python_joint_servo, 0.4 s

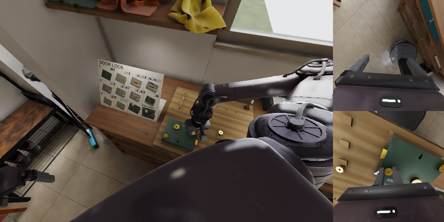R joints 66 81 -99 128 -65 -22 154, 287 -306 70, 0 0 -100, 38 92 0, 22. L joints -11 120 10 136 -67 19 146, 333 310 264, 0 0 -100, 0 -100 0, 110. Torso joints 798. Base. Head -30 56. Camera 116 -37 697, 49 -28 -83, -50 -86 0
right.servo_j([1.148, 1.421, -1.728, 2.226, -1.127, -0.390, 2.684])
right.gripper.move(0.022)
left.servo_j([-0.184, 2.092, 0.180, 2.380, -1.165, 0.324, 2.544])
left.gripper.move(0.110)
torso.move(0.798)
base.move(0.000, 0.000, 0.000)
head.move(-0.527, 0.969)

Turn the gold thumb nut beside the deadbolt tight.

right.servo_j([1.227, 1.419, -1.811, 2.227, -1.118, -0.384, 2.898])
right.gripper.move(0.032)
left.servo_j([-0.185, 2.093, 0.181, 2.380, -1.165, 0.325, 2.544])
head.move(-0.525, 0.969)
